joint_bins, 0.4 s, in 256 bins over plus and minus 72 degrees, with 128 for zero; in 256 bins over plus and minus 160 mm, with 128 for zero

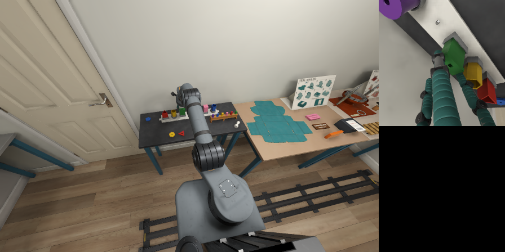R joints -20 16 74 53 -9 30 86, 832 88 109, 46 2 -89, -89 -3 -46, 60. Torso joints 877. Base. Head -9 52. Camera 7 156 884, 61 -10 -79, -16 -99 0

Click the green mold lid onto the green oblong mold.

125 132 120 137 128 126 129 139 128 128 128 128 128 128
